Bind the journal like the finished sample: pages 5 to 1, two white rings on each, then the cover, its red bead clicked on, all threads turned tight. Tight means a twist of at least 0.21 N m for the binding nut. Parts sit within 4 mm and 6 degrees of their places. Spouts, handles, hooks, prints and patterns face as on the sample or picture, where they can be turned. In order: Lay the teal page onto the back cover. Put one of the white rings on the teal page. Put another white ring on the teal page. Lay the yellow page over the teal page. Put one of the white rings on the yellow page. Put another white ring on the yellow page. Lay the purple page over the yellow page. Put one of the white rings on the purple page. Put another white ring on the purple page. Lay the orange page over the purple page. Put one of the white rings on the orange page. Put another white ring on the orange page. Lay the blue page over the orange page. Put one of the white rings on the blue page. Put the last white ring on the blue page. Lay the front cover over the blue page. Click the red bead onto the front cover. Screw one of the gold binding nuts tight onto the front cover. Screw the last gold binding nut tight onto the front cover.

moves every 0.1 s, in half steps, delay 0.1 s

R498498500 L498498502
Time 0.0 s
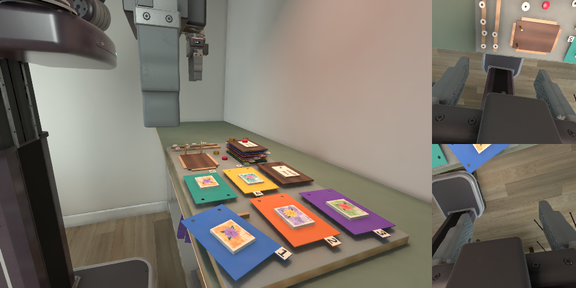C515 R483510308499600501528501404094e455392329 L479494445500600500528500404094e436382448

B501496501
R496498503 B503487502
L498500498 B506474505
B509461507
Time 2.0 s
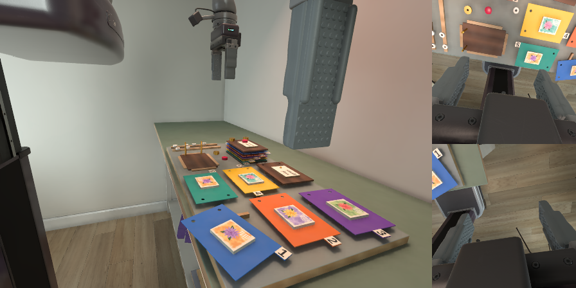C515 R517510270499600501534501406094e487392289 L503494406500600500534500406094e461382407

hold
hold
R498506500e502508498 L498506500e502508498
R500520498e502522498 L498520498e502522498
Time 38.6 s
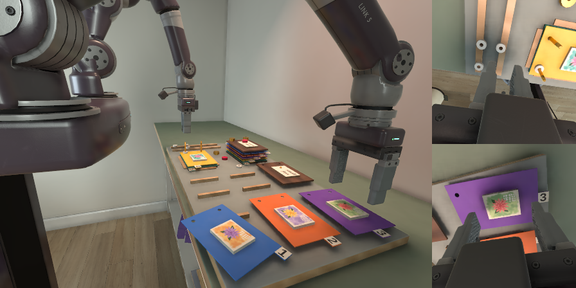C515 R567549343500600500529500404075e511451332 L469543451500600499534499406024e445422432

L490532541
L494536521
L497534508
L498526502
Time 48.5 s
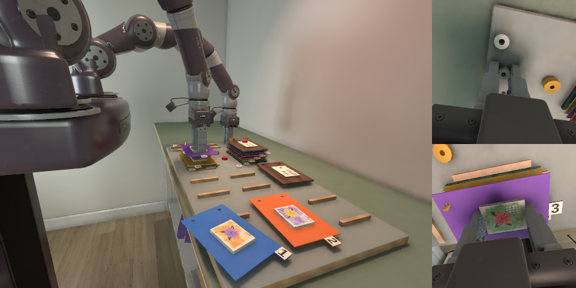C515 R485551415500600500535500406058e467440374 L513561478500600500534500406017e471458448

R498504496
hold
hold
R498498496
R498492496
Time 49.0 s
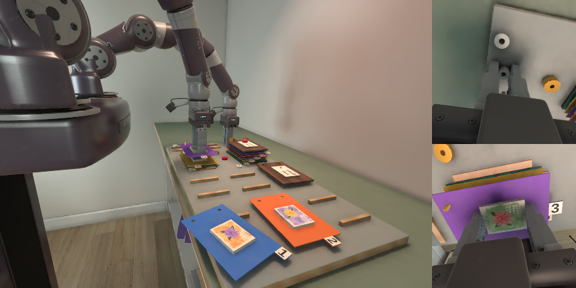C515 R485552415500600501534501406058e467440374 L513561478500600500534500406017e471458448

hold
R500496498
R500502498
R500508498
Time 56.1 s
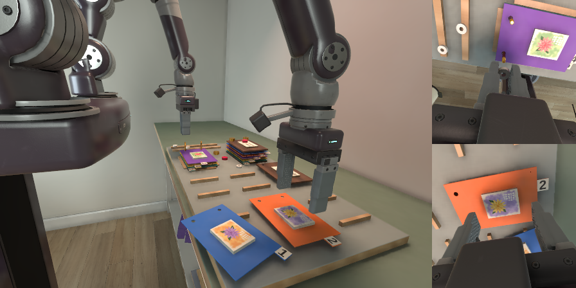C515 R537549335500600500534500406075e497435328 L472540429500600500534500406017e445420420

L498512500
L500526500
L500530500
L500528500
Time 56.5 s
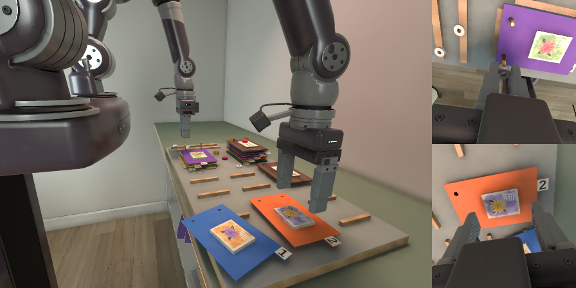C515 R537549335500600500534500406075e497435328 L472544429500600500534500406017e447422421

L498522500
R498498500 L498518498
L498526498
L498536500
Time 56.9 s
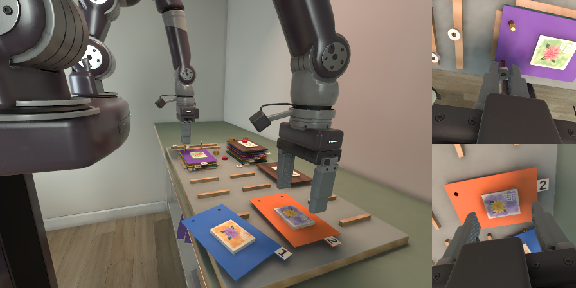C515 R537549335500600500534500406075e497435328 L472549429500600500534500406017e451425422

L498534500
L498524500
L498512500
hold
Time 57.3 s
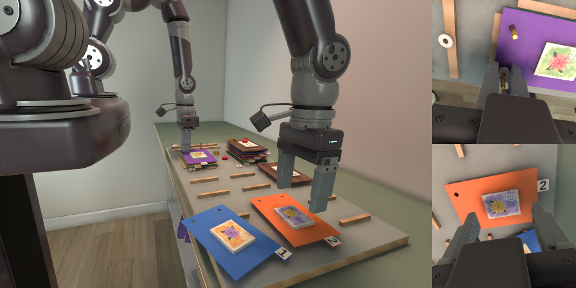C515 R537549335500600500534500406075e497435328 L472556429500600500534500406017e456431424

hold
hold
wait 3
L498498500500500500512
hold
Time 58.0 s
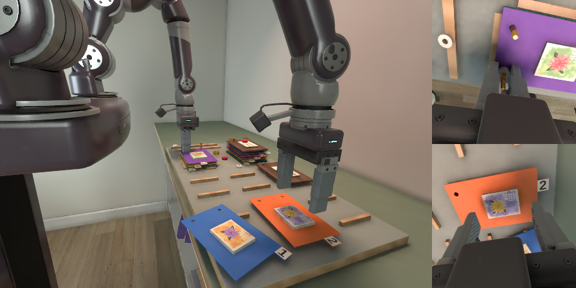C515 R537549335500600500534500406075e497435328 L472556429500600500534500406017e457431424

hold
L498500500
L498492500
L498476500
L498454502
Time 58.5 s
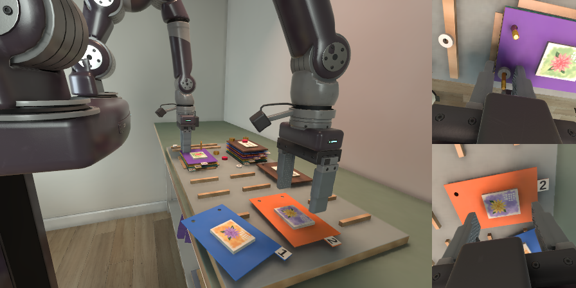C515 R537549335500600500534500406075e497435328 L472556429500600500534500406029e456431424

L497432506
L497434526500500500503
L496462557
L496492577
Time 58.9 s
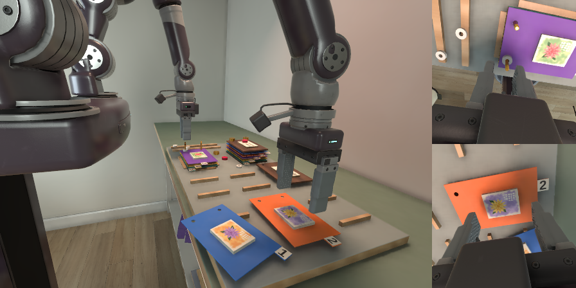C515 R537549335500600501534501406075e497435328 L472544432501600500534500406029e447422422

L494512583
L495526569
L494534543
L496536521
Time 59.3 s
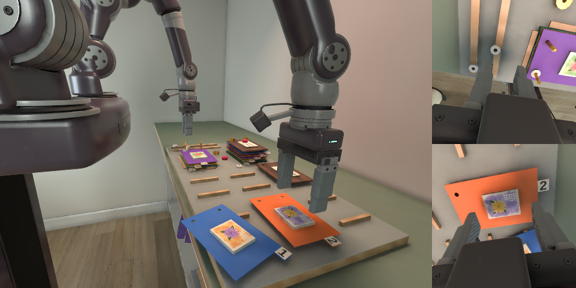C515 R537549335500600500534500406075e497435328 L471545448500600499534499406032e447425432

L499534508
L498526502
hold
L498502500
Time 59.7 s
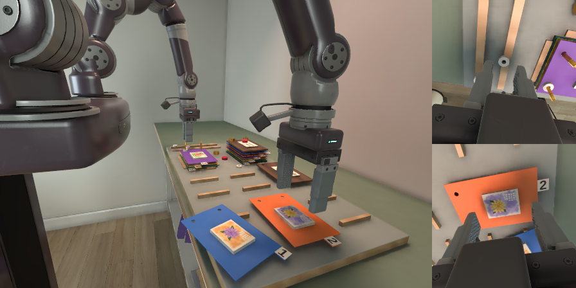C515 R537549335500600500534500406075e497435328 L471552451500600500534500406032e451430436

hold
hold
L498508500
L498518500
L500524500
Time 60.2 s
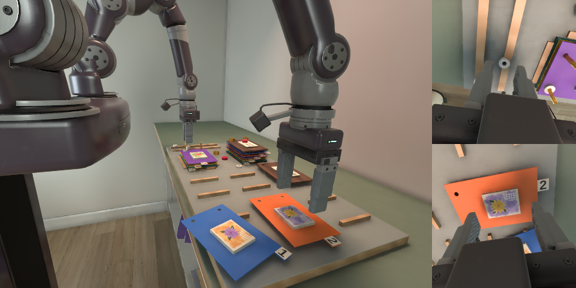C515 R537549335500600500534500406075e497435328 L471553451500600500534500406032e451431437

L500524500
L500522500
L498514498
L498506498
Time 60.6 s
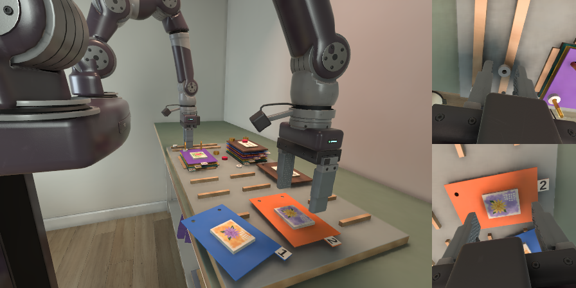C515 R537549335500600500534500406075e497435328 L471559451500600500534500406032e454435439

hold
hold
L498498500500500500483
hold
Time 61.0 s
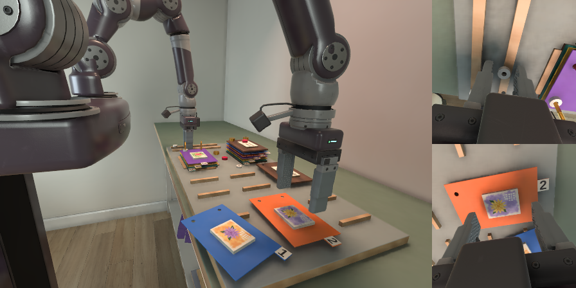C515 R537549335500600500534500406075e497435328 L471560451500600500534500406032e455436439

hold
hold
L498496500
L498482498500500500497
L500462498
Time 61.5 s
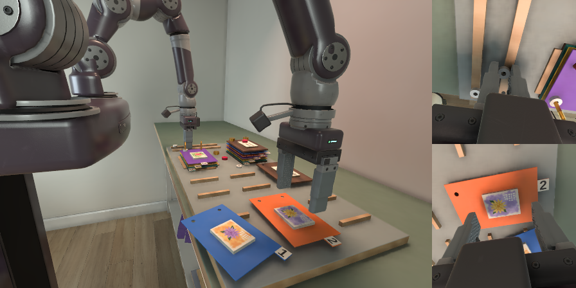C515 R537549335500600500534500406075e497435328 L471560451500600500534500406017e455436439

L500434498
L503416494
L518424476
L536444458
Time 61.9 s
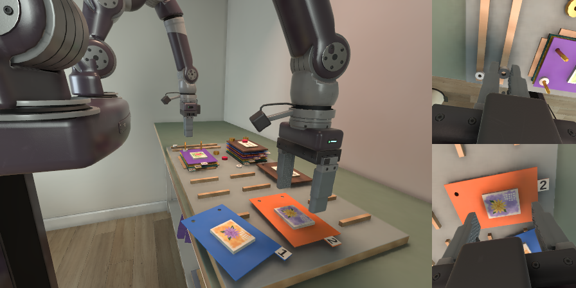C515 R537549335500600500534500406075e497435328 L472545450500600500534500406017e448426434

L554470440
R500500500 L561490431
L549500445
L529504465
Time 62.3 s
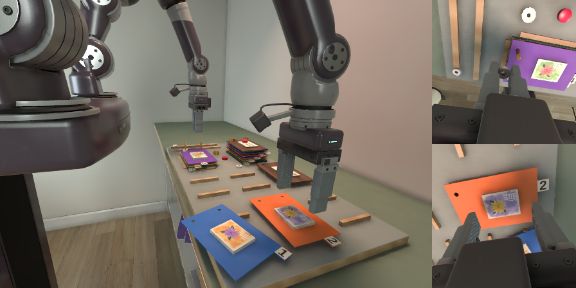C515 R537549335500600500534500406075e497435328 L483540438500600501534501406017e450423425

L510504483
hold
hold
hold
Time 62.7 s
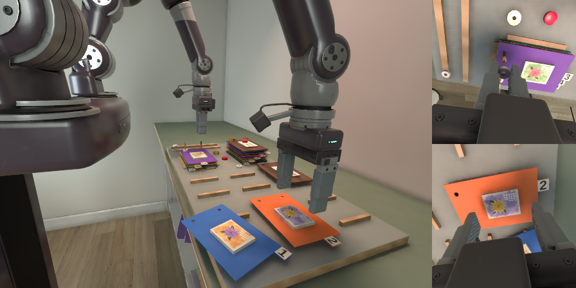C515 R537549335500600500534500406075e497435328 L486540434500600500534500406017e452424422

R498512500 L500514500
R496528502 L498526500
R496540504 L498530500
R496540504 L498526500
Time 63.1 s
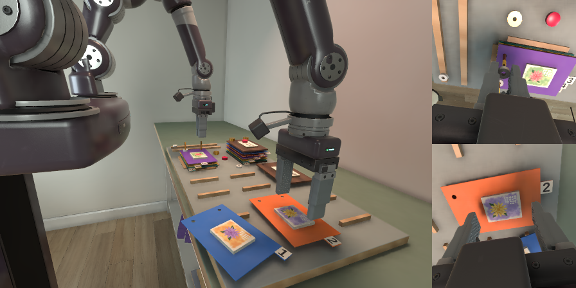C515 R537553335500600500534500406075e498437328 L486544435500600500534500406017e454426423

R494532503 L498522498
R496520500 L498518498
R498508500 L498526500
R498502500500500500480 L498536500
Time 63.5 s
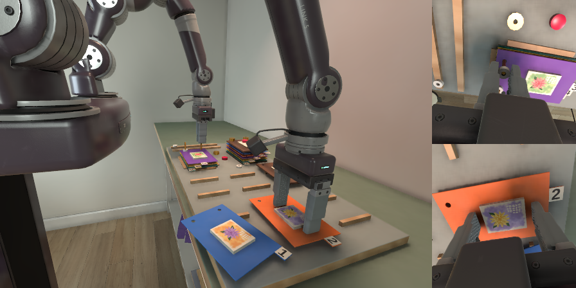C515 R536560336500600500534500406075e501442329 L486549434500600500534500406017e457429424

L498534500
L498524500
L498512500
R498498498
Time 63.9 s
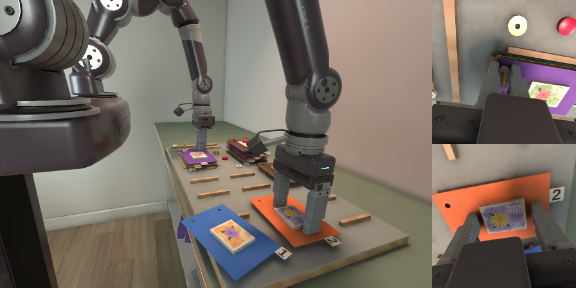C515 R536560336500600500534500406075e502442329 L486556435500600500534500406017e461434426

hold
hold
hold
hold
L498498498500500500512
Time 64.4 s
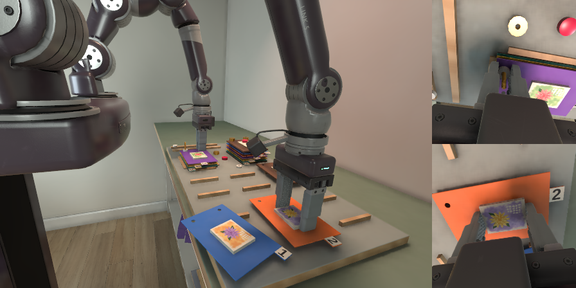C515 R536560336500600500534500406058e502442329 L486556435500600500534500406017e461434426

hold
hold
hold
R498488500 L498490500
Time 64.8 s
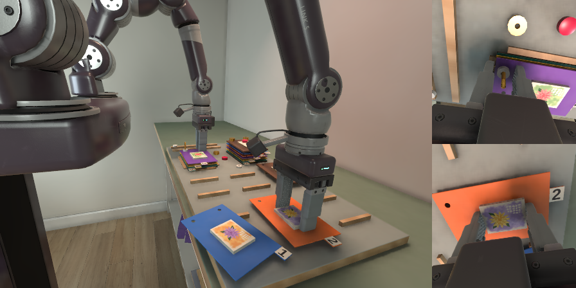C515 R536560336500600500534500406058e502442329 L486556434500600500534500406029e461434426

R498472500 L498474500
R494450505 L502450502502500498503
R491428511 L509428505
R479430526 L527434513
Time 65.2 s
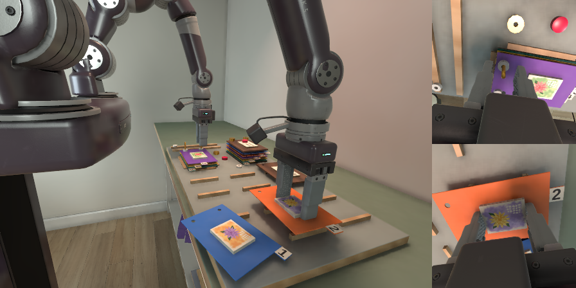C515 R536552337500600500534500406058e499438329 L486549435501600501534500406032e458430424

R463450548 L559462528
R453474571 L584488540500500498500
R444492586 L597500544502500496500
R435500591 L599504544
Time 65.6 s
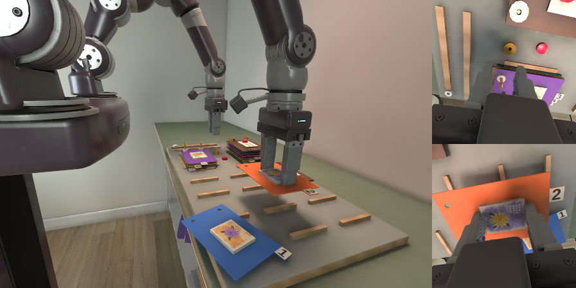C515 R528543348500600500534500406058e490429334 L500542441501600501534500406032e459429425

R431502591 L599504544502500496500
R431502593 L599504544501500494500
R431504593 L601506544503500494500
R433504593 L593510541503500494500
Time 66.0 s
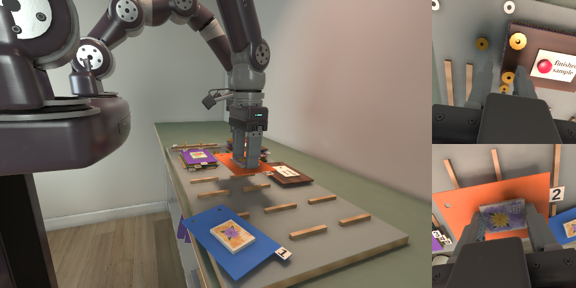C515 R516544365501600499534499406058e483428345 L519542449503600501534500406032e469439430

R433504593 L578518534
R433502593 L555526525
R433502593 L531536513498500502500
R433504591 L513540505499500506500
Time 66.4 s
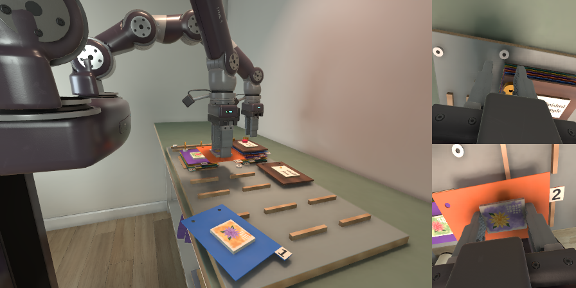C515 R501545388501600499534499406058e475429356 L537547457505600502534500406032e478454434

R433504589 L502540500499500506500
R444502578 L498530498498500504500
R459502554
R475502531
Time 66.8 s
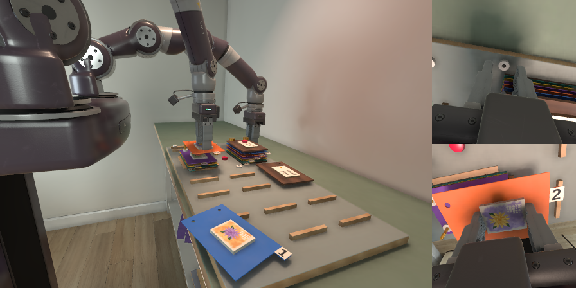C515 R488545405501600499534499406058e468433366 L538555458500600500534500406032e481464435

R487500513
R496498502 L500498496
R500498498
hold
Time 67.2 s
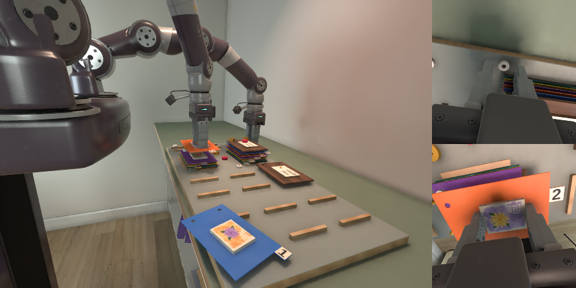C515 R486546408500600499534499406058e467434369 L538555458500600500534500406032e481464435

hold
hold
R500498496
L500496496
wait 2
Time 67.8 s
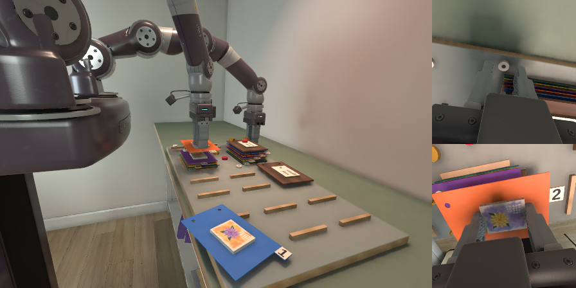C515 R486546408500600500534500406058e467434368 L538555458500600500534500406032e481464435

hold
R495498511 L496514498
R490498523 L496530498
R489500527 L498532498
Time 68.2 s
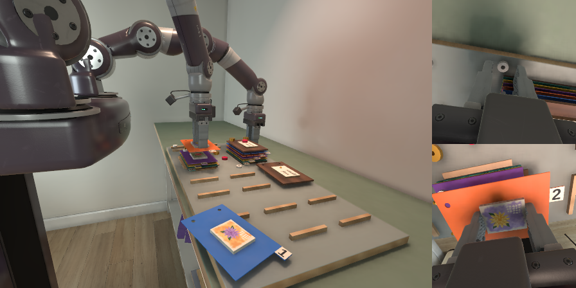C515 R486546408500600500534500406058e467434369 L538556457500600500534500406032e481465435

R491504527 L498522498
R494508517 L498510498
R497510506 L498502498500500500483
R498514498
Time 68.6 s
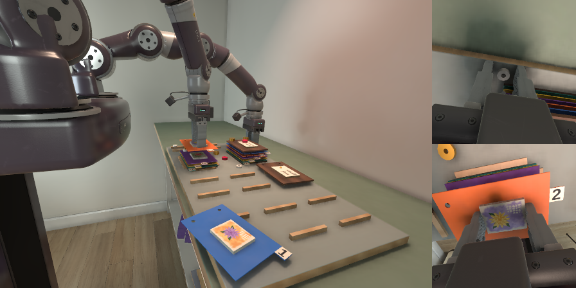C515 R485547414500600499534499406058e466437372 L538561458500600500534500406032e482469435

R498518498502500500500
R500520498
R500518498
hold
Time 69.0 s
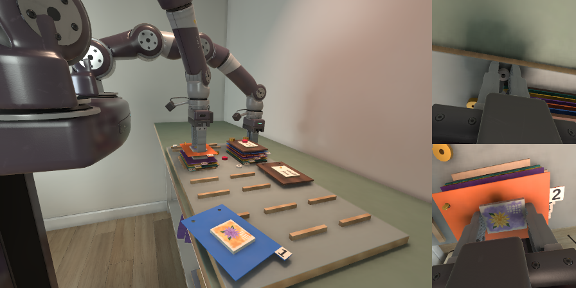C515 R484551414500600500534500406058e466439374 L537561458500600500534500406017e482469435

hold
hold
R498504498
R498510498 L500494498
R500512498 L500480498502500498500
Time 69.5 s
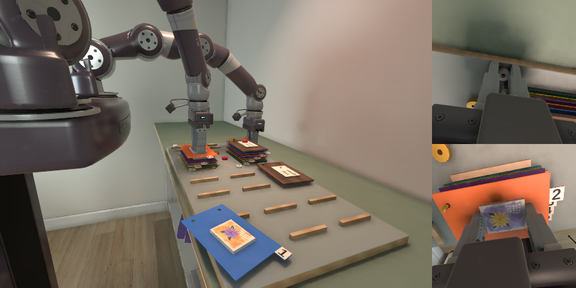C515 R484553414500600500534500406058e467440374 L537561458500600500534500406017e482469435

R500510498500500500513 L500458498502500496500
L498428496503500492500
R498498496 L494408497503500492500
R498484496 L475416487503500494500
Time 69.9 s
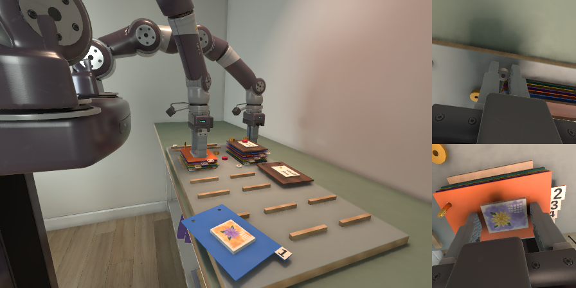C515 R485555414500600500534500406071e467442375 L538553458503600501534500406017e480461435

R499470494500500500504 L451438477
R504458479 L424466466
R508454459500498500500 L403486458498500502500
R514464436500494500500 L395494452498500504500
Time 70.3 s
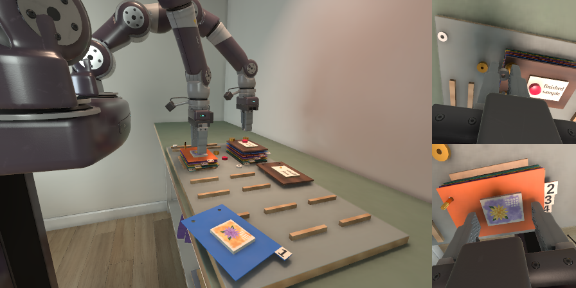C515 R485550413500600500534500406075e466438372 L528540454507600503534500406017e472443431

R518480420500492500500 L393496453499500506500
R521494407500490500500 L393498453e456450482
R522502399498490498500e515478450 L393498453499500506500e456454482
R524504397498490498500 L393498453497500506500e454460479
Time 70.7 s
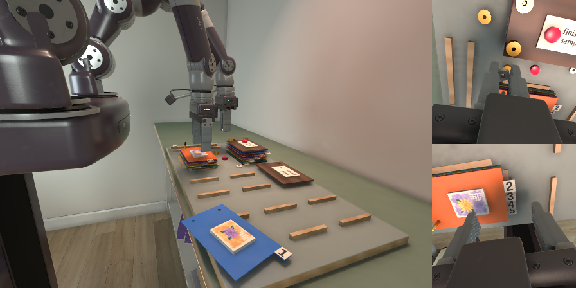C515 R488545397500600501540501408075e468430362 L506539444505600502534500406017e461430426

R524506397498490500500 L392500451e452468481
R524504397500490500500 L395498452498500504500e454470481
R524506395498490498500 L401498456499500506500e458476482
R524506395498492498500 L426502467e473486489
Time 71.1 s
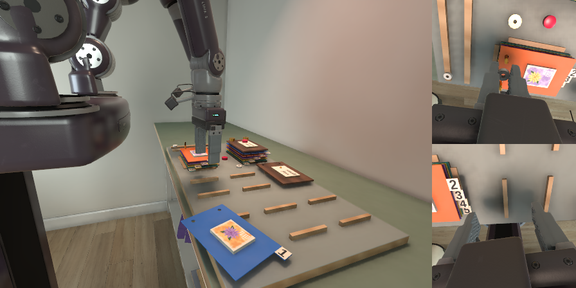C515 R494546376499600501546501411075e472426351 L484539434503600501534500406017e450422422

R524506395498492498500 L454506481e487496495
R524506395498490498500 L477504490e496500500
R526506397498490498500
R524506395498490498500
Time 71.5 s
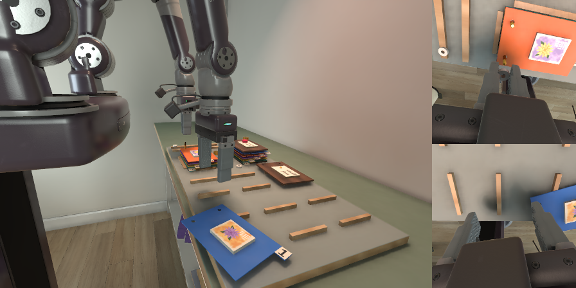C515 R499547354500600501552501415075e477425340 L473540430501600501534500406017e446419420

R524506395498490498500
R522504397496490500500
R520504403496492500500
R517504426498494498500 L498500500
